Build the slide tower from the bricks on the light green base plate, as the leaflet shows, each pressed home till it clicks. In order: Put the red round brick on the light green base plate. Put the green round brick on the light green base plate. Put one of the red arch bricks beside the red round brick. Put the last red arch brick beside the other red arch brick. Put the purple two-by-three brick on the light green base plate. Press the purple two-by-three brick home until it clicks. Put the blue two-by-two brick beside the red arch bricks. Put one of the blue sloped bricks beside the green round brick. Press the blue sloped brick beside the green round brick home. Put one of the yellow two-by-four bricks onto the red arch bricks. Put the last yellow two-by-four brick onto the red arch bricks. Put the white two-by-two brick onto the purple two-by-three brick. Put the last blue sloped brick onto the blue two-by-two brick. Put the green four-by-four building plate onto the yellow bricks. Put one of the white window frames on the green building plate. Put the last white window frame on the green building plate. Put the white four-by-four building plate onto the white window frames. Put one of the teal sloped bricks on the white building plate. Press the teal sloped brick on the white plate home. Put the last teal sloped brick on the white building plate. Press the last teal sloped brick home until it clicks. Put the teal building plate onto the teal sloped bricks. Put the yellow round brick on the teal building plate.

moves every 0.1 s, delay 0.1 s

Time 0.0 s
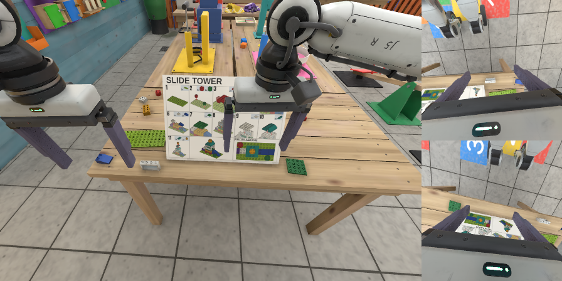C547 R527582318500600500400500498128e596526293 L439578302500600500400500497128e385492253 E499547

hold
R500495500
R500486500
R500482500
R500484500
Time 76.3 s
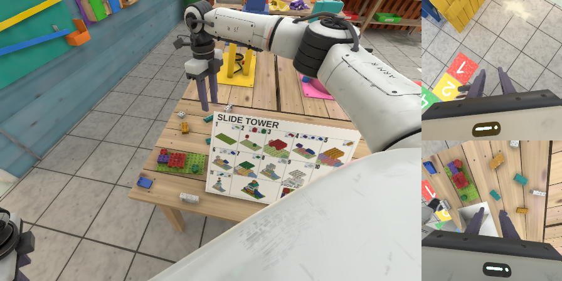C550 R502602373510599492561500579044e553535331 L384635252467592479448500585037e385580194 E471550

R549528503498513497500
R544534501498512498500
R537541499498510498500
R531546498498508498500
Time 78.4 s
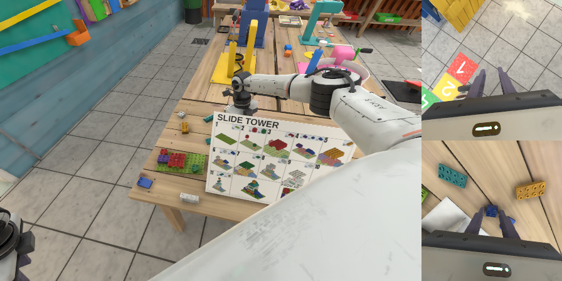C550 R535651374511598482583501556044e566557328 L384635252467592479448500585037e385580194 E471550

R500501500
R500500500500500500460
R500500500500500500460
R500500500500500500460
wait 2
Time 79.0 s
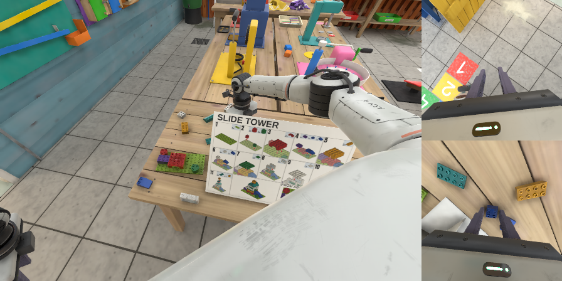C550 R535652374511598482583501556044e566557328 L384635252467592479448500585037e385580194 E471550

R500500500500500500490
R500500500500500500490
R500500500500500500490
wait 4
R497486501500499500500
R492472503500498500500
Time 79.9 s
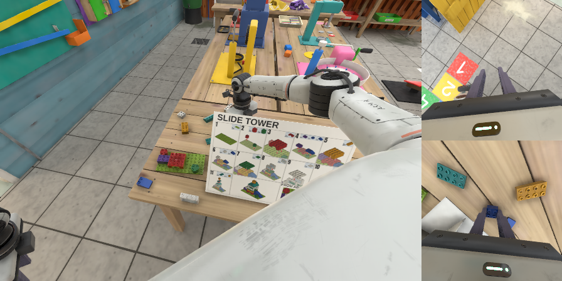C550 R535651374511598482583501556030e566557328 L384635252467592479448500585037e385580194 E471550

R481464507500495500500
R469463511500491499500
R459466512500488499500
R453471510500486500500
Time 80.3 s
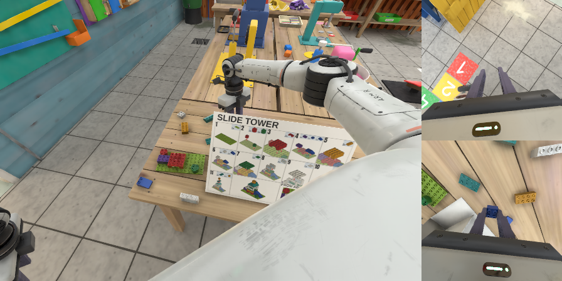C550 R524636378513598484576500564030e561551330 L384635252466592479448500585037e385580194 E471550

R450477504500484500500
R449482498500482500500
R449487489501480500500
R451491480501479500500
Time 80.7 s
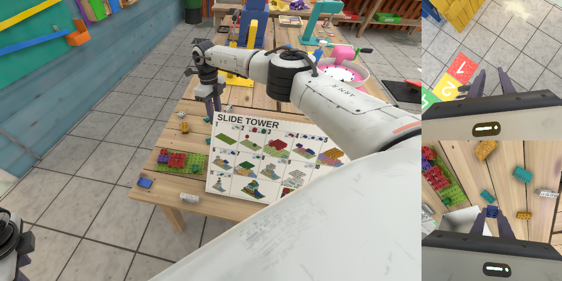C550 R503626378517598488558501582030e540548329 L384635252467592479448500585037e385580194 E471550

R457496470500479500500
R463502461499481500500
R470509456499482501500
R477515454499484501500
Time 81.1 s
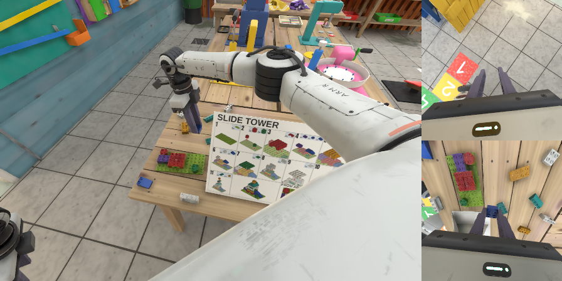C550 R484625364520598494530500595030e533546328 L384635252467592479448500585037e385580194 E471550

R484521457499487500500
R488525464500490500500e498508498
R493527476500494500500
R497526487499497501500
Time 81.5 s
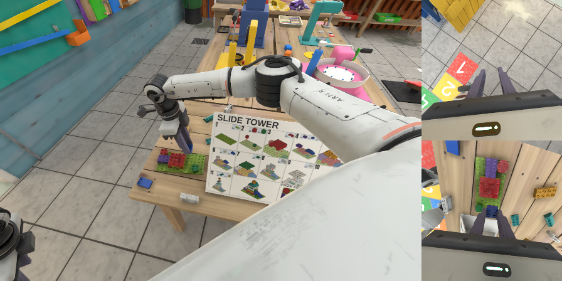C550 R478635347521598498511499599030e533550327 L384635252467592479448500585037e385580194 E471550

R499520494499499501500
R500513499
R500506501
R500502500
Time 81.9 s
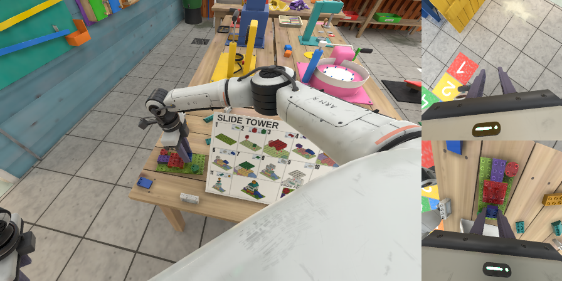C550 R477643344520598498510500600030e532554326 L384635252467592479448500585037e385580194 E471550

R500500500
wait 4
R500501500
R501504500500499500500
R501510499
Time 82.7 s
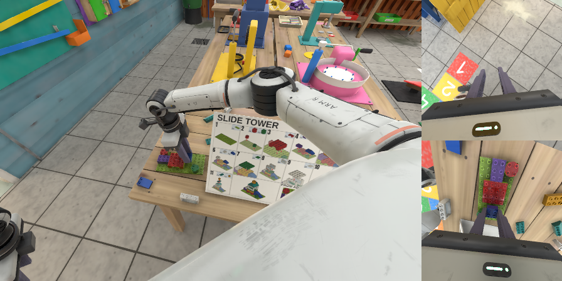C550 R477643344520598498510500600030e532554326 L384635252467592479448500585037e385580194 E471550

R500514500
R499512500
R498508500
R499505500
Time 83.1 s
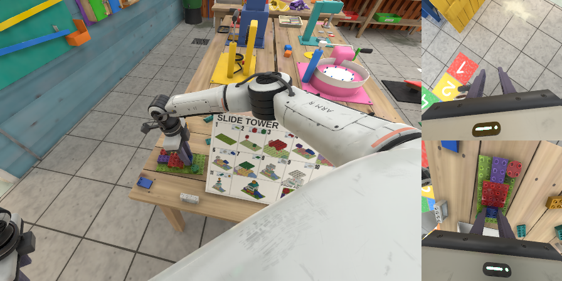C550 R477648344520598498509500600030e531557325 L384635252467592479448500585037e385580194 E471550

R500505500
R501509499
R503513498
R503513498
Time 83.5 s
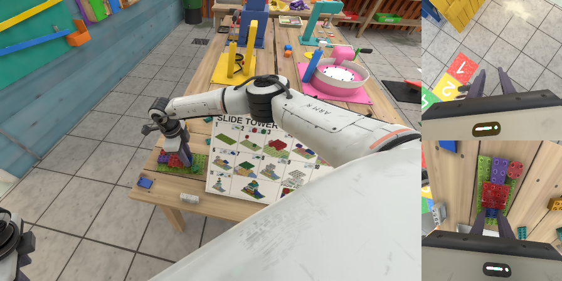C550 R477650344520598498509500600030e530558324 L384635252467592480448500585037e385580194 E471550

R503512498
hold
hold
R502506499
R501502499500500500510
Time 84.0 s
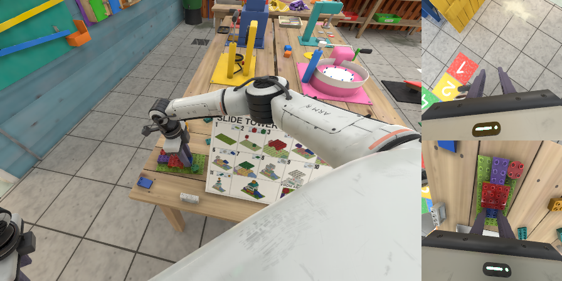C550 R477651345520598498509500600030e530558325 L384635252467592480448500585037e385580194 E471550

R501500500500500500507
hold
R500500500
hold
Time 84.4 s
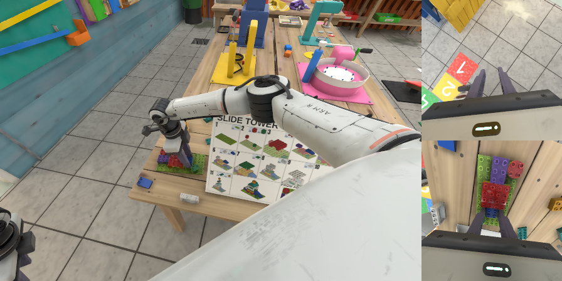C550 R477651344520598498509500600037e531558324 L384635252467592479448500585037e385580194 E471550

hold
R500490500
R497480499
R483477493500502502500
R468480484500504504494
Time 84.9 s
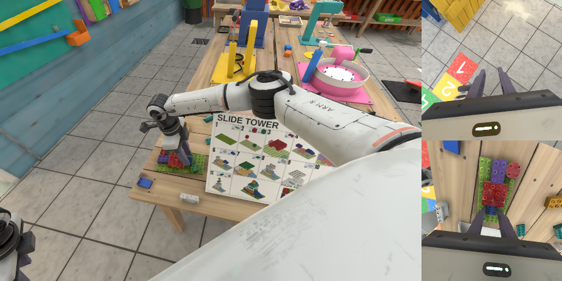C550 R476645344520598498510500600037e531556325 L384635252467592479448500585037e385580194 E471550

R456485478500505505500
R451490476501505506500
R449495475501506507500
R449499476501506507500
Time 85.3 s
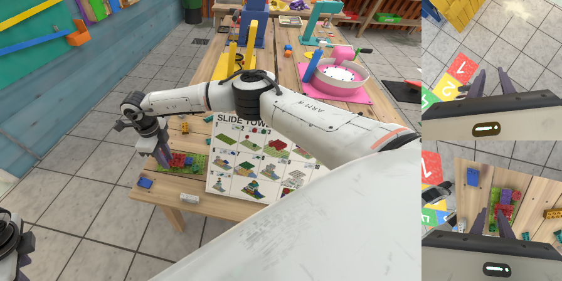C550 R456639334511599498517500599031e522554322 L384635252467592479448500585037e385580194 E471550

R453502477502505506500
R458504480502504506500
R467508485501504505500
R476511489501503504500
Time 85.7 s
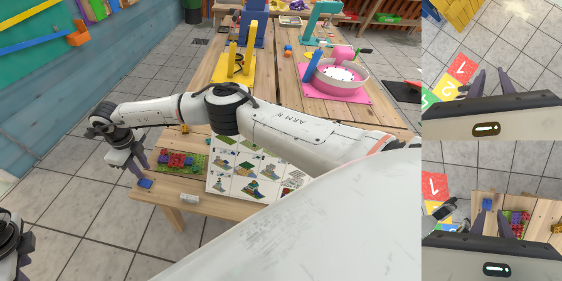C550 R437640325503600499525500597031e508555313 L384635252467592479448500585037e385580194 E471550

R488512494
R496511498
R500507501
hold
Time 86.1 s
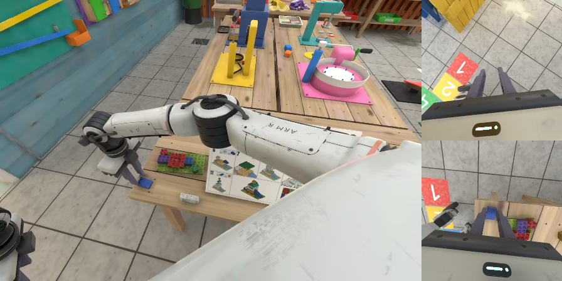C550 R432645322500600500526500596031e503558307 L384635252467592479448500585037e385580194 E471550

hold
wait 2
R501501500
R502503499
R502508499
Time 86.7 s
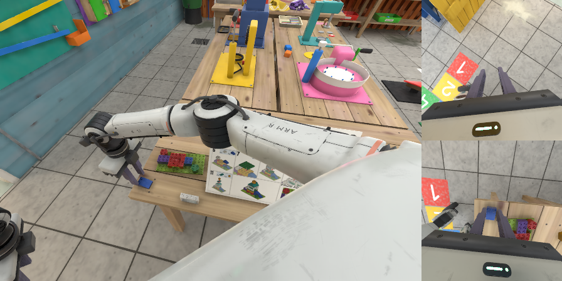C550 R432646322500600500526500596031e503558308 L384635252467592479448500585037e385580194 E471550

R501511500
R500508500
R499504500
hold
